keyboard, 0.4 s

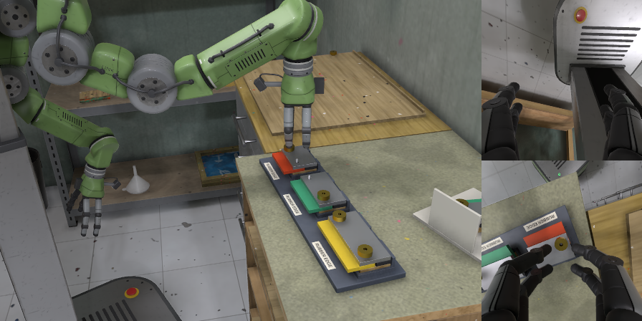R 98 524 991, 0 100 1, 12 -1 99, 30, tips 18 -23 147, 18 23 147, -18 22 147, -18 -23 147. L -525 913 1255, -36 91 -22, 53 0 -85, 126, tips 18 74 147, 18 -74 147, -18 -74 147, -18 74 147. Base. Camera 1465, -3 50 86, 100 5 0

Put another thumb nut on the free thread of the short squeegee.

R> a1 r3
